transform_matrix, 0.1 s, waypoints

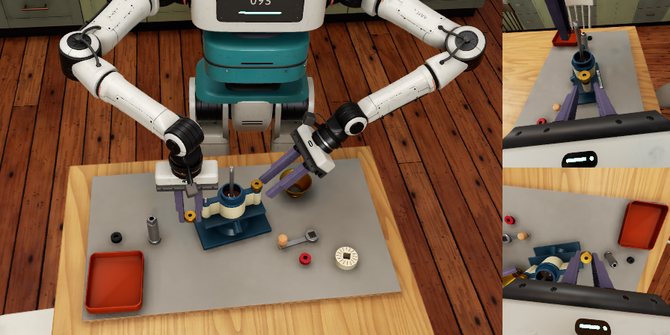R 522 -167 154, -1 0 -100, 2 -100 0, 26. L 417 21 130, 22 -72 -66, -96 -29 0, 36. Base. Camera 1342 -95 1254, -66 5 -75, 4 100 3
right matrix: 1.000 0.025 -0.006 0.522 0.025 -1.000 0.000 -0.167 -0.006 0.000 -1.000 0.154; gripper: 0.026
left matrix: 0.190 -0.956 0.221 0.417 -0.631 -0.292 -0.719 0.021 0.752 -0.003 -0.659 0.130; gripper: 0.036
base: 0.000 0.000 0.000

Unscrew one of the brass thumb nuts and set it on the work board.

right matrix: 0.892 -0.452 -0.003 0.554 -0.452 -0.892 -0.001 -0.186 -0.002 0.002 -1.000 0.101; gripper: 0.000
left matrix: 0.024 -0.999 0.036 0.409 -0.718 -0.042 -0.694 0.031 0.695 -0.009 -0.719 0.164; gripper: 0.040
base: 0.000 0.000 0.001
